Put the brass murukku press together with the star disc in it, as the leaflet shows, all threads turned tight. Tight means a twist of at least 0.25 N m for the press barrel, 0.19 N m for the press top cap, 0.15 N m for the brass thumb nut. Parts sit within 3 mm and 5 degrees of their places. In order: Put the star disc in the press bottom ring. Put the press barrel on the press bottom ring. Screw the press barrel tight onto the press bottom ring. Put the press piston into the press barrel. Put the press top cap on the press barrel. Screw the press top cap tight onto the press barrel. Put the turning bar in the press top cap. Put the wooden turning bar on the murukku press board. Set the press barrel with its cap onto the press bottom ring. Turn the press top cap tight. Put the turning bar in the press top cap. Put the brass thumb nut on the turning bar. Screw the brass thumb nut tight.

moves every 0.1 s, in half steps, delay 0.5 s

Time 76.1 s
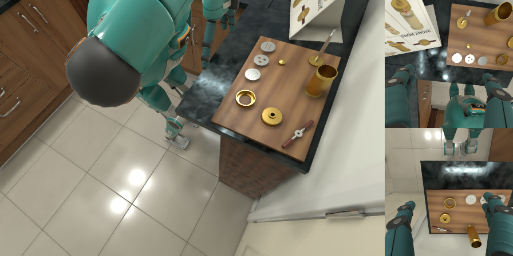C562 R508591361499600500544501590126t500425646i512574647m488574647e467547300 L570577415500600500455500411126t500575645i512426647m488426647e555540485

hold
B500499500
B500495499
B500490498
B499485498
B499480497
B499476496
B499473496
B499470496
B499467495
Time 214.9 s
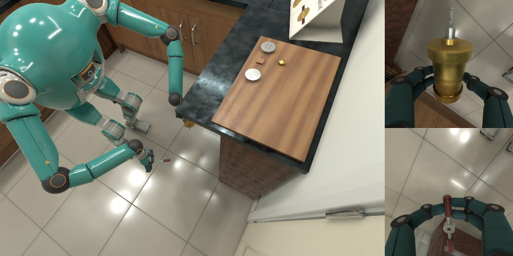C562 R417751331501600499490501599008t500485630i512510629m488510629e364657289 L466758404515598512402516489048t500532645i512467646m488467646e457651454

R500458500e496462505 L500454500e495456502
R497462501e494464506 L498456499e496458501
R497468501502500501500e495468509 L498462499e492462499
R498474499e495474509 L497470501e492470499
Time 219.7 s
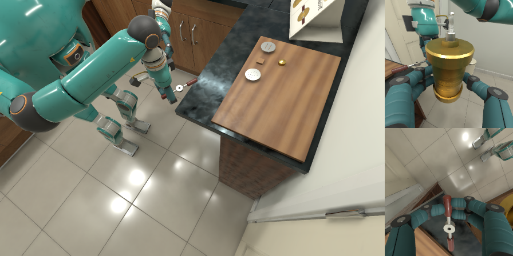C562 R468628348500600500450499586008t500486629i512510629m488511629e405584310 L456617378486526405401501515048t500532645i512467646m488467646e449596507

hold
Rt500512491i500493497m500492496
hold
B501500500
hold
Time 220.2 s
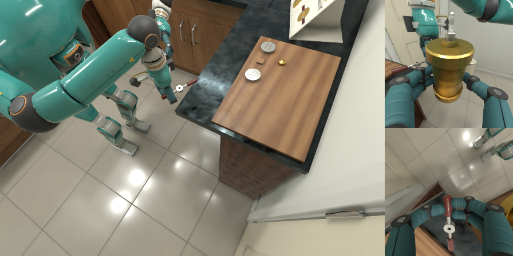C562 R468628348500600500450500586008t500486629i512510629m488511629e405584310 L456617378486526405401501515048t500532645i512467646m488467646e450596507

B502500500
hold
Rt500510494i500491495 B502500500
B503500501
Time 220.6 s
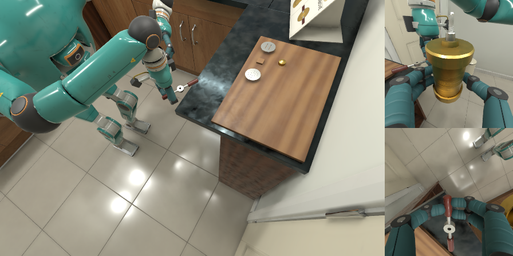C562 R468628348500600500450500586008t500486629i512511630m488511630e405584310 L456617378486526405401501515048t500532645i512467646m488467646e450596507

B503500501
B503500500
B503500500
B504500500
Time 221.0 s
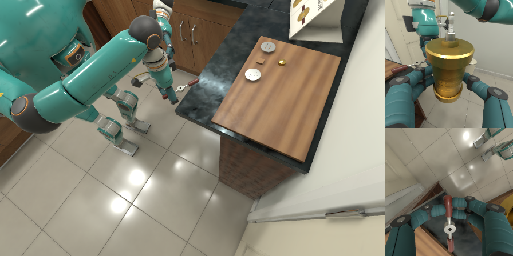C562 R469628348500600500450500586008t500487627i512511630m488512630e406584309 L457618377486526405401500515048t500532645i512467646m488467646e451596507

B504500500
B504500500
B504500501
B505499501
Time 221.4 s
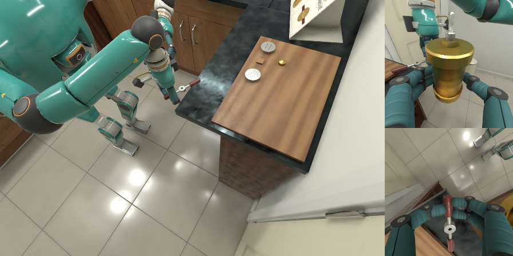C562 R470628348500600500450500586008t500487627i512511630m488512630e407584309 L458617377486526405401501515048t500532645i512467646m488467646e452596506

B505499501
B505500500
Rt500510495i500490494m500490494 B505500500
B505500500
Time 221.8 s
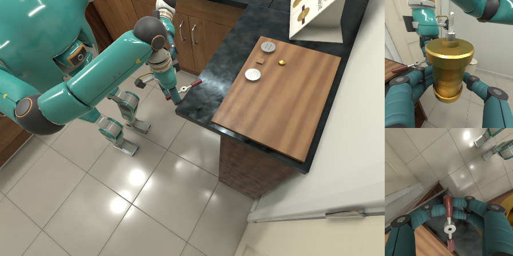C562 R472628347500600500450500586008t500487627i512511630m488512630e409584308 L460618376486526405401500515048t500532645i512467646m488467646e453596506

B505500501
B506500501
B506500501
B505499500
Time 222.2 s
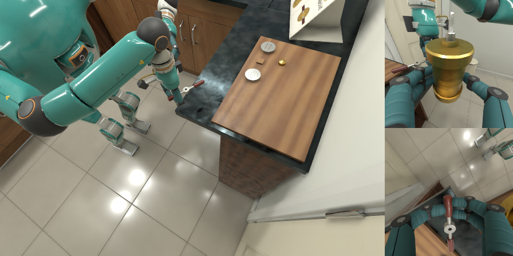C562 R474628346500600500449500586008t500487627i512511630m488512630e411584307 L462617375486526404401501514048t500532645i512467646m488467646e455596505

B505499500
B506500500
B506500501
B505500501
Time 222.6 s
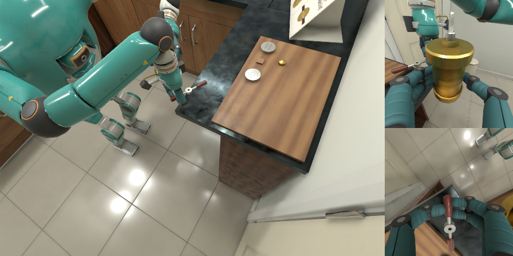C562 R476628345500600500449500586008t500487628i512511630m488511630e414584307 L464617375487526404401501514048t500532645i512467646m488467646e457596504

B505500501
B505500500
B505500500
Rt500509496 B505500500
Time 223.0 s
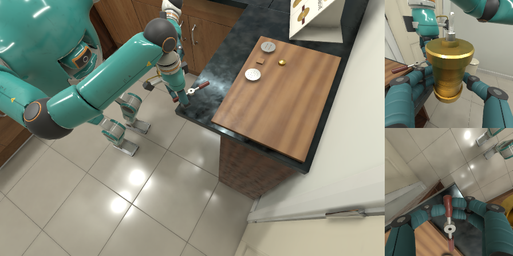C562 R478628344500600500449500586008t500487628i512511630m488511630e416584305 L466617374487526404401501514048t500532645i512467646m488467646e459596503

B504499501
B504499501
B504500500
B504500500
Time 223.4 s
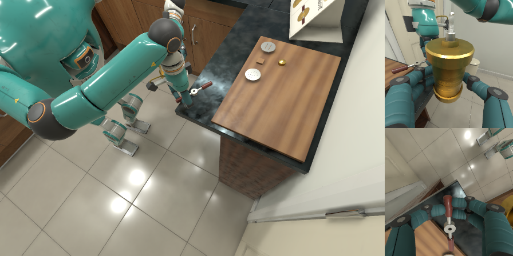C562 R481628344500600500449500586008t500487628i512511630m488511630e418584305 L468617373487526404401501514048t500532645i512467646m488467646e461596502

R500500500 B503500500
B503500501
B503500500
B503500500
